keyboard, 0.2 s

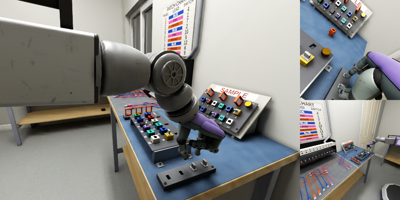R 111 226 293, -1 100 1, 92 1 38, 3, tips 21 29 123, 21 65 123, 5 29 74, -8 27 70, -18 29 63. Base. Camera 285, 0 29 96, 100 -2 0

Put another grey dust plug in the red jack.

> d4 f12 s3
